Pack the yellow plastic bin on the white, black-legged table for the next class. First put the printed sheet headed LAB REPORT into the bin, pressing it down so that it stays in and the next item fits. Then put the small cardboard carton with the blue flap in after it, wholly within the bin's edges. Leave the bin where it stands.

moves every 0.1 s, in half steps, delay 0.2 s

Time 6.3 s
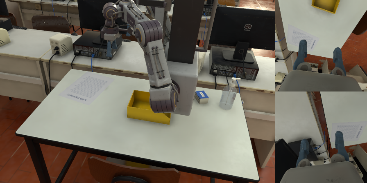C535 R490638588500600500479500402072e522584540 L472628504500600500479500402072e510585460

hold
R490508493 L494500490
R474520485500502500500e495502493 L481500475
R446540468500506500500e484508487 L461500449
R422558451500508500500 L440500423
R401572439500510500500 L427500400
R391582432500510500500 L419500390
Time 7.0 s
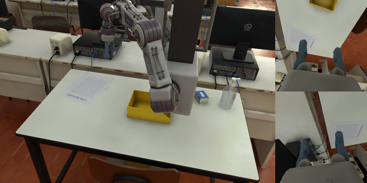C535 R483644584500600500477500403072e520585538 L467628497500600500479500402072e508584456

R386586429499510502500 L417500384
R384588428499510502500 L417500384
R382588427501512503500 L424500397
R382588427501512503500 L440500416
R382588427501512503500 L459500443
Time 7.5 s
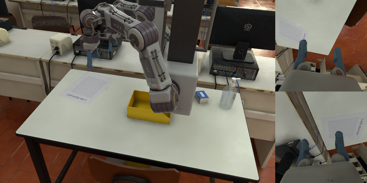C535 R461660570501600500470501405072e508593537 L451628476501600501479501402072e504583447

R382590427498512504500 L478500469
R388596430498510504500
R395604433498510504500
R410608443498508504500
R429606455500508504500
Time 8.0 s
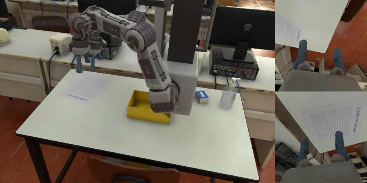C535 R439678557502600500463501407072e495607542 L445628468500600500479500402072e503583446

R451604468
R468600479
R479592487
R489582495
R495562497
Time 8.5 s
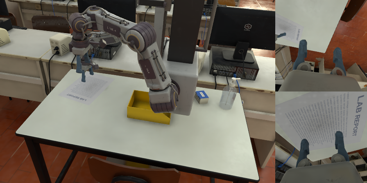C535 R429699550501600500460500409072e487624544 L445628468500600500479500402072e503583446

R498538499
hold
R499506502500500500500
hold
hold
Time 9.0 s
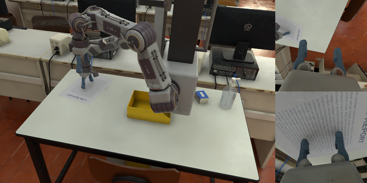C535 R428707550500600500460500409072e486629544 L445628468500600500479500402072e503583446

R500500500
R498504499
R498508499
R499512497
R501512498
R501514498
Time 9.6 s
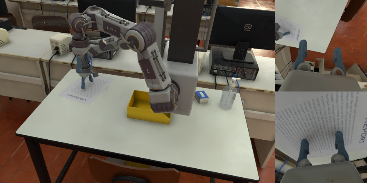C535 R428707550500600500459500409072e486630544 L445628468500600500479500402072e503583446

R500514500
R498514499
R498514499
R500500500
hold
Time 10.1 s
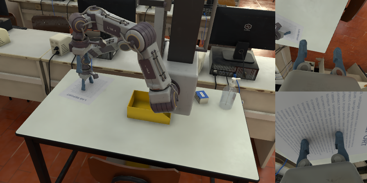C535 R428710550500600500460500409072e486631544 L445628468500600500479500402072e503583446

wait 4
R500500500500500500490
R500502500500502500490
R500504500500502500490
R502506501500500500490
R502506501500500500490
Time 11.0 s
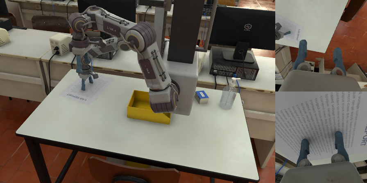C535 R428709550500600500459500409064e486631544 L445628468500600500479500402072e503583446

R503506499500500500490
R503508499500500500490
R503508499500500500490
R503506499500500500490
R504506497498500499490
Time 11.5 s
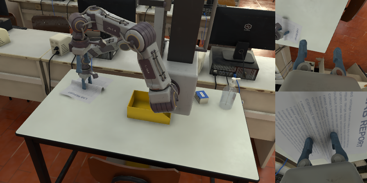C535 R427709550499600500459500409041e486631544 L445628468500600500479500402072e503583446

R504506497498500499490
R503506499500500500490
R501506498500500500490
R501506498500500500490
R501504498500500500492
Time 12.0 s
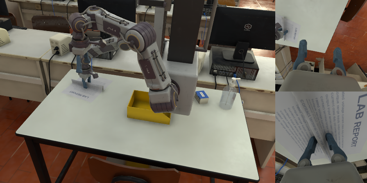C535 R428709550500600500459500409017e486631544 L445628468500600500479500402072e503583446

R503504499500500500494
R501504498
R500504500500500500495
hold
R500506500
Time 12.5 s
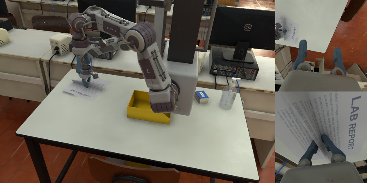C535 R428709550500600500459500409002e486631544 L445628468500600500479500402072e503583446

hold
hold
hold
hold
hold
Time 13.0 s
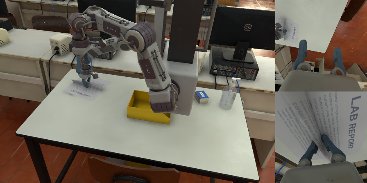C535 R428710550500600500459500409001e486631544 L445628468500600500479500402072e503583446

R500482500
R501462498
R500428500
R500402500
R500384500499500497500
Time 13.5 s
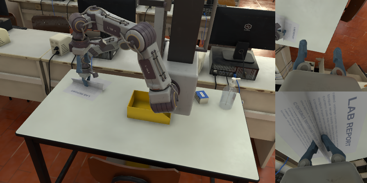C535 R428705550499600500459500409001e486628544 L445628468500600500479500402072e503583446

R500378500
R499374502
R499372502
R501372503500500500500
R502376501
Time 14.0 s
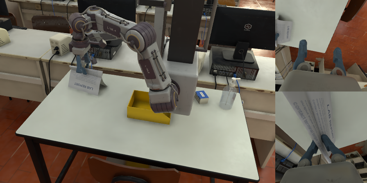C535 R427681550500600500459500409001e490616546 L445628468500600500479500402072e503583446

R502392501
R502414501
R502444501
hold
R500488500
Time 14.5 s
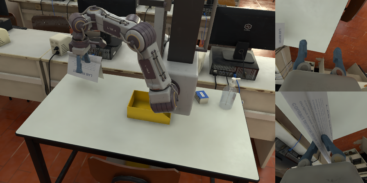C535 R428661550500600500459500409001e493611550 L445628468500600500479500402072e503583446

hold
hold
hold
hold
hold
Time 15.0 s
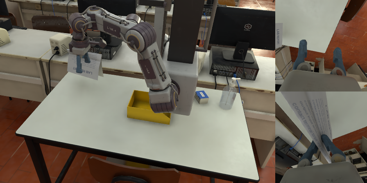C535 R428660550500600500459500409001e493611550 L445628468500600500479500402072e503583446

hold
hold
B497503501
B492508502
B486515503
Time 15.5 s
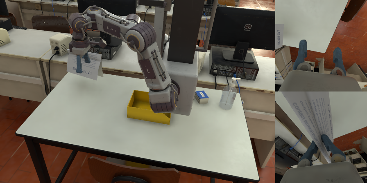C535 R428660550500600500459500409001e494611550 L446628468500600500479500402072e503583445

B479521505
B473527506
B469532507
B465536509
B460540510
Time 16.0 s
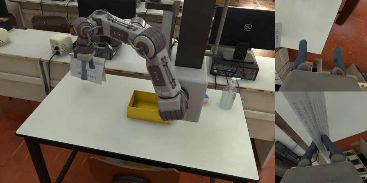C535 R436660533500600500461500408001e502611534 L455628451500600500481500402072e513583430

B457544510
B454547511
B452548512
B452549512
B452549511
